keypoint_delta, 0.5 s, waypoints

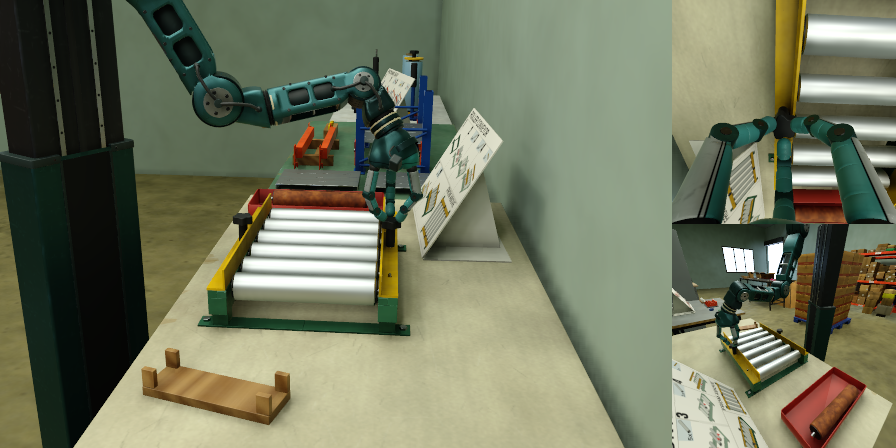R 109 402 1265, 0 100 1, -85 -1 53, 22, tips 0 -19 153, 16 9 151, -18 10 153. Base. Camera 551, 0 32 95, 100 -1 0

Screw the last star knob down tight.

R501506502461500483537501514t500500500i502501502m502499499 B500500500
